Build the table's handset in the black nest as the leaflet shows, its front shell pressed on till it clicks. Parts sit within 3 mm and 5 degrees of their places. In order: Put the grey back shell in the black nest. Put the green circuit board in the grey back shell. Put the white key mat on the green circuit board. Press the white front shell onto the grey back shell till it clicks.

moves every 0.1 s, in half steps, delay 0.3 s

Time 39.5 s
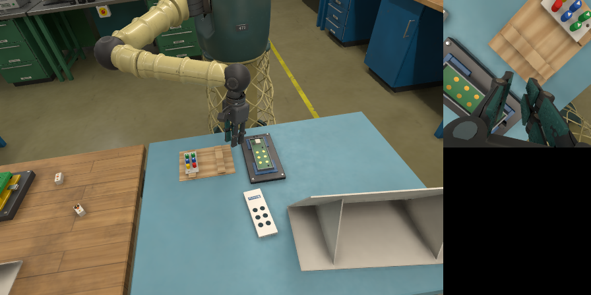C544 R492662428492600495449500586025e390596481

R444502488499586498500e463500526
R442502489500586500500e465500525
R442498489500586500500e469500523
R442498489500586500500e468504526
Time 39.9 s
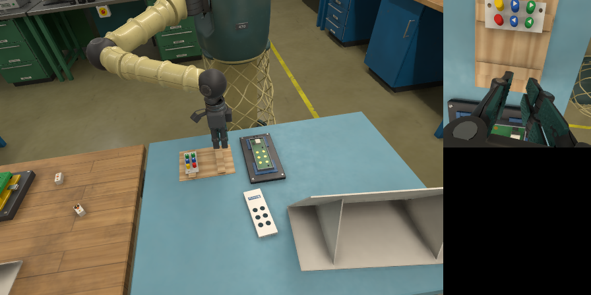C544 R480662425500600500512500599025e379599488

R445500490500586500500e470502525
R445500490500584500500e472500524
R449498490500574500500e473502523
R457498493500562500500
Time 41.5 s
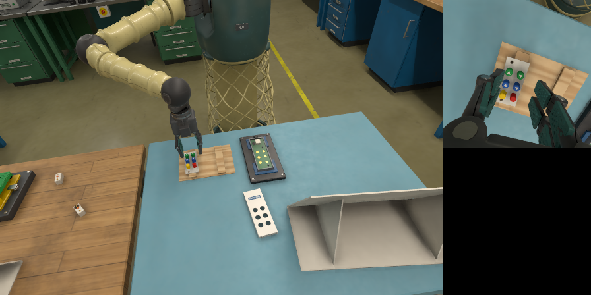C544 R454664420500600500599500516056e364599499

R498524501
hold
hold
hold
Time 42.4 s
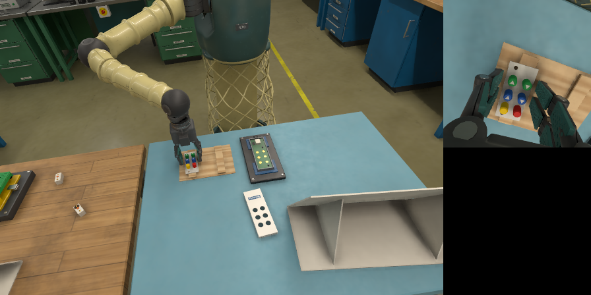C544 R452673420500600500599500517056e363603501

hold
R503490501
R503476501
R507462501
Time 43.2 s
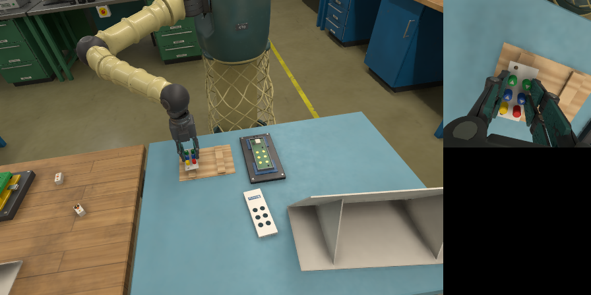C544 R453667420500600500598500517036e363601500

R504496500
hold
hold
hold
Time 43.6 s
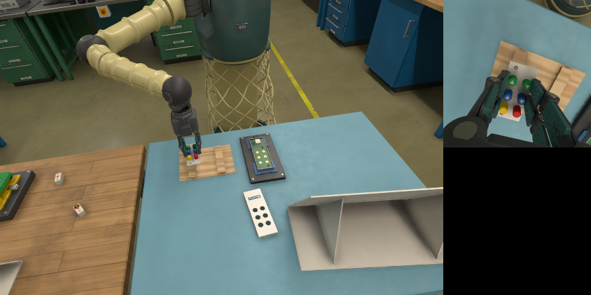C544 R455662420500600500599500517036e365599499

hold
hold
R503498501
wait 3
R509500500500490500500
R517500499500476500500
R531500495500460500500
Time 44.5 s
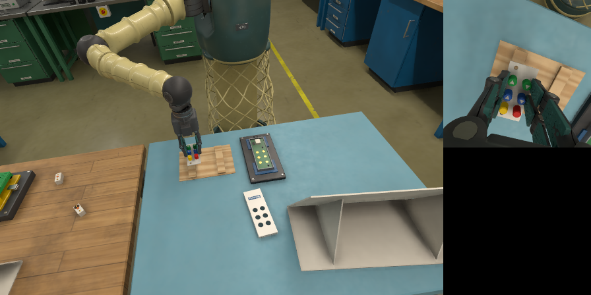C544 R455662420500600500598500517036e365599499

R541498494498444501500e527500477
R549500493498430501500e532508474
R556502492500420500500e539502469
R559502490500418500500e540498468
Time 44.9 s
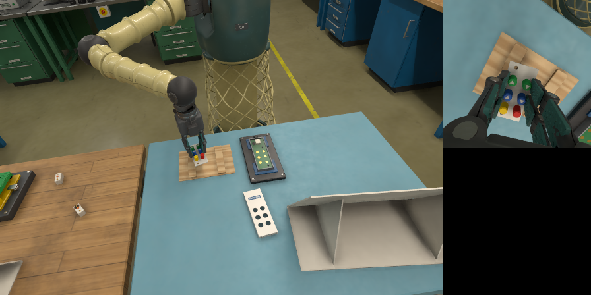C544 R460662419501600500592499540036e367599497

R560500492498418501500e539502471
R560500492498416501500e543498469
R558500491500416500500e542500472
R558500491500418500500e546500470
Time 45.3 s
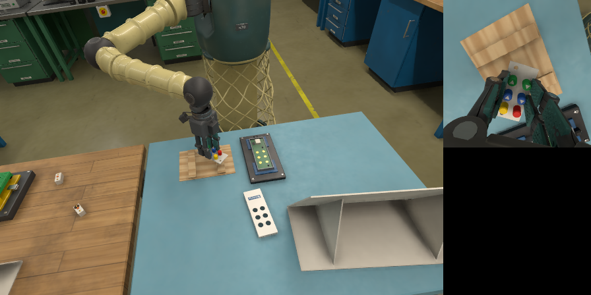C544 R473663417500600500553499585036e375599490

R558502493498418501500e543498474
R558500493498416501500e544502475
R559498490500416500500e547496474
R559502490500418500500e546500476
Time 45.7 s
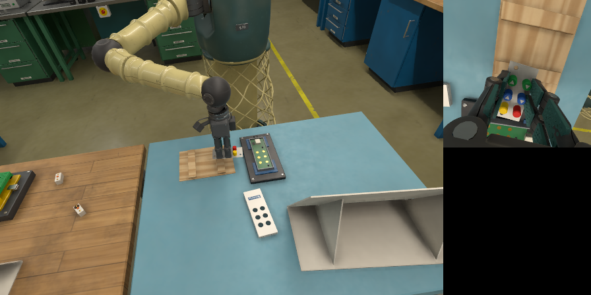C544 R485663416500600500491500600036e385599484

R559502490500418500500e548500475
R558500491499416498500e545498479
R558500493499416498500e544500482
R558498491497418499500e548496480
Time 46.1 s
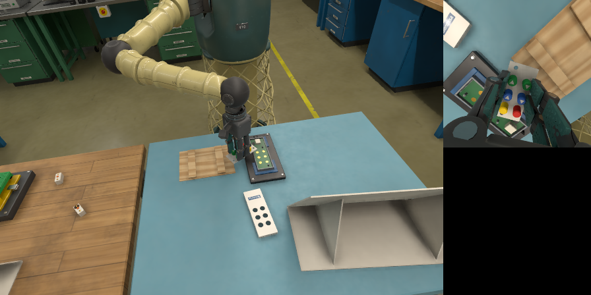C544 R498663414500600501433499575036e396599478

R554502493498424501500e548496480
R543500493500440500500e536500488
R531500495500456500500e525502493
R519500498500472500500
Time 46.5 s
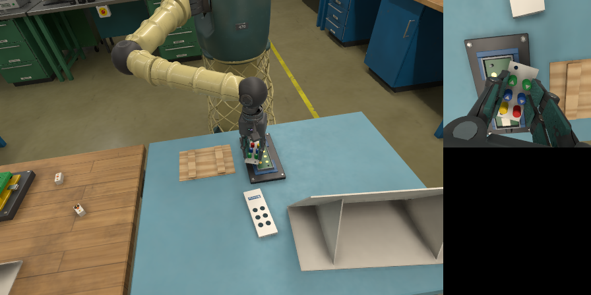C544 R511664412500600500402500520036e407598474

R511502499500484500500
R506498499499492498500
hold
R501500502500500500500
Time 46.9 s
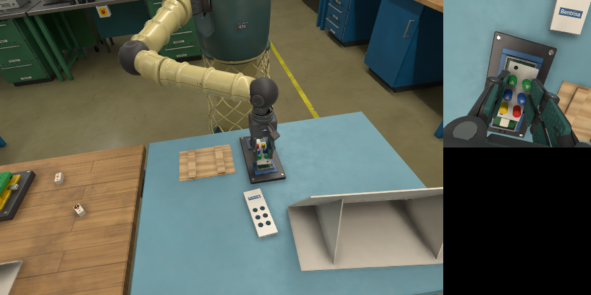C544 R517664411500600501400500491036e414598471

hold
hold
R500498500
hold
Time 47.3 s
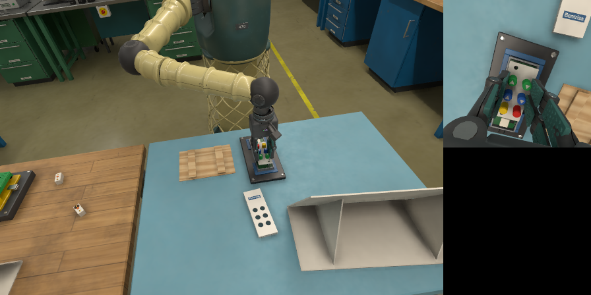C544 R518664411500600500401501488036e414598471

R498498501
hold
hold
hold
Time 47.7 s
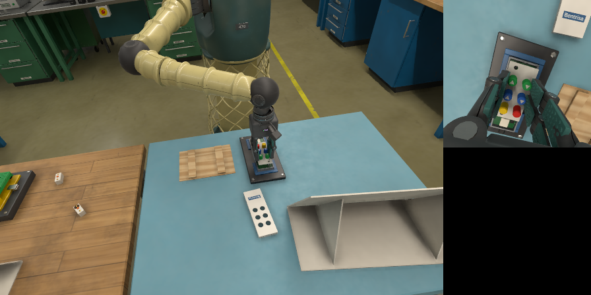C544 R517664411500600500401500488036e414598471

R501504502
R501508502
R501510502498498501500
R502510504
R502512504
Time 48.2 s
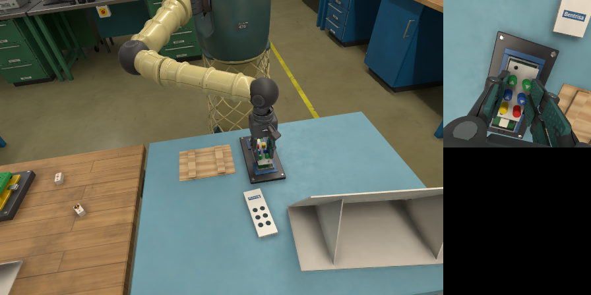C544 R517665411500600501401500488036e414598471

R500512500
R500512500
R500512500
Re500508500
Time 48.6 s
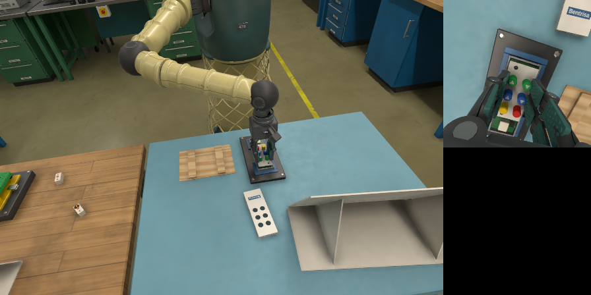C544 R517667412500600500401500488036e414599471

hold
hold
hold
R503502501498500501540
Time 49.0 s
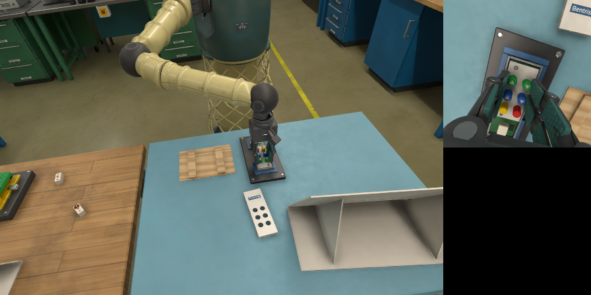C544 R517669411500600500401500488036e414600471

R503502501498500501540
R500502500500500500540
R500500500499500498526
hold
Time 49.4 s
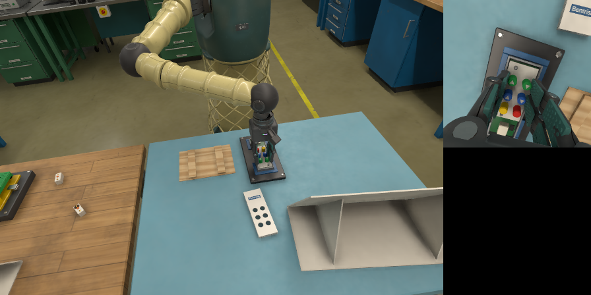C544 R517669411500600500401500487042e414600471

hold
R500498500
R500488500
R499476498498500501500
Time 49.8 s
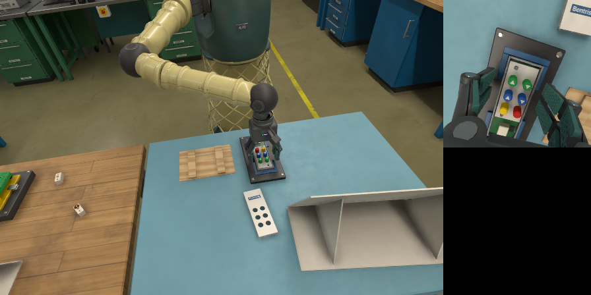C544 R517669411501600499401501487078e413600471

R497470479489500501500e497486499
R491474458479498498500e488488503
R487484440471496496500e483494506
R483494431467496495500e481498507
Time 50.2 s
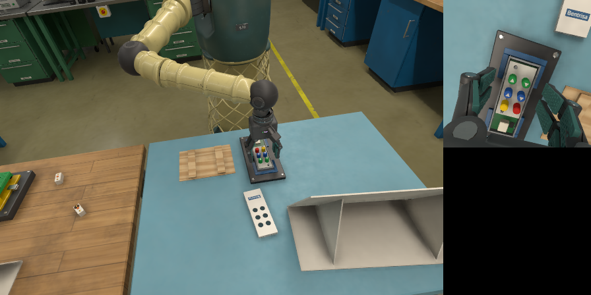C544 R517666411500600498401500487078e413599471

R485502430465496496500e483502506
R487500429464496494500e481504507
R484500428464496493500e479508507
R482500429462494493500e476514511
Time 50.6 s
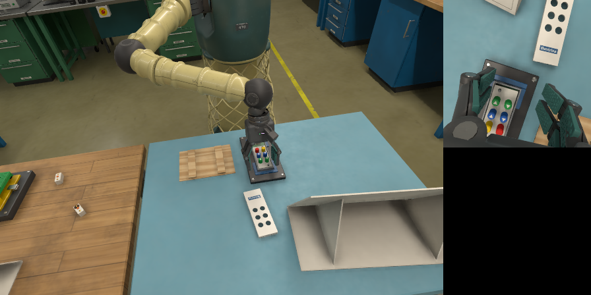C544 R514663397504597477401500485078e410597472

R484500428463494495500e484514508
R487500429464496494500e485516509
R489504439468496493500e485522509
R490500450471496494500e486520509
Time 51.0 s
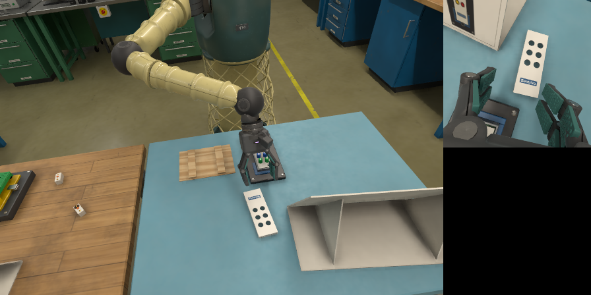C544 R511663381509587452402500481078e406599474

R491502467480498496500
R495500480488500499500
R498500492493500499500
hold
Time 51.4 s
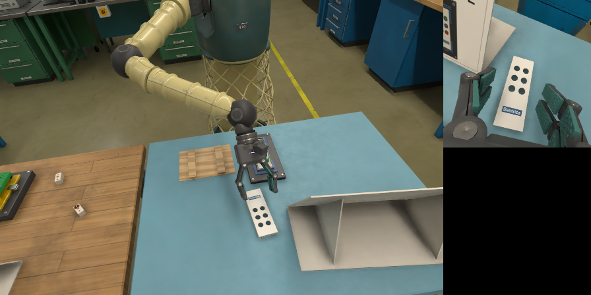C544 R509664368514575435402500479078e404602475

hold
hold
hold
hold
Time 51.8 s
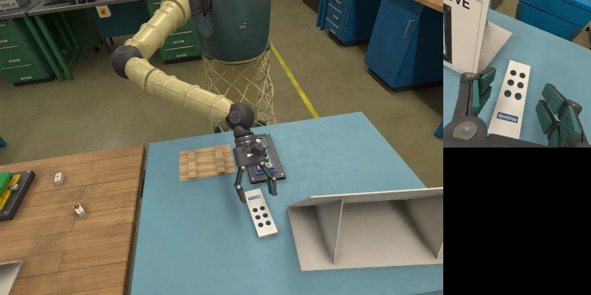C544 R508664367515572432402500479078e404603475

hold
R503500501
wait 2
R500498500
hold
R501504497
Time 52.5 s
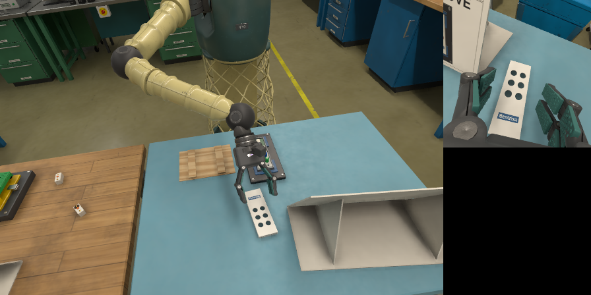C544 R509664367515572432402500478078e404603475

R502516490
R505528482
R505538478e522522494
R503538479e522524494
R504528485e514518498
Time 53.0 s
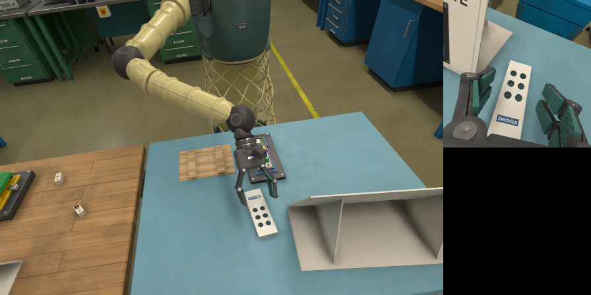C544 R509666365515572432402500478078e405604475

R500512491500500500500
R501504497
hold
hold
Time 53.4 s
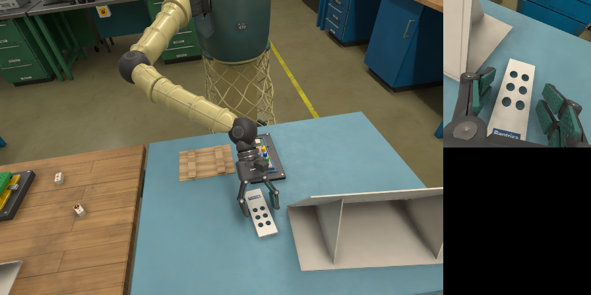C544 R510673361515572432402500478078e409608474

hold
R500498500500500500460
R500498500500500500460
R501500502500500500460
R501500502500500500460
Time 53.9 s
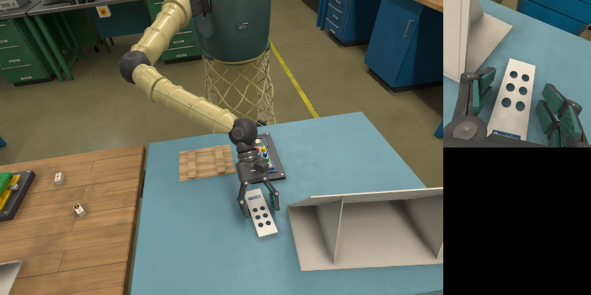C544 R510674361515572432402500478078e410608474

R500500500500500500490
R500500500500500500490
R500494500500500500490
R501482502
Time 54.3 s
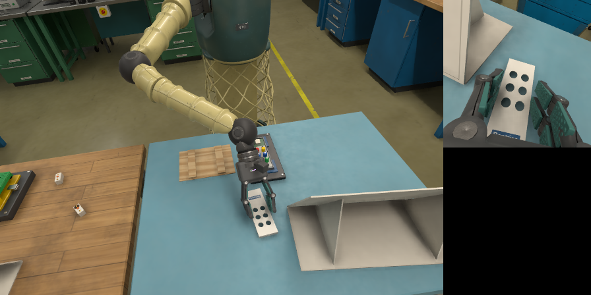C544 R510674361515572432402500478055e409608474

R502466504
R502450510e489478501
R502450514e487480501
R501464517e486488504
R501480513e494490501
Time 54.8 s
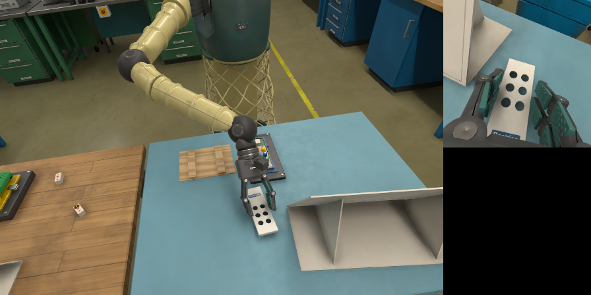C544 R510670361515572432402500478055e409606474

R503492505e496498502
hold
hold
hold
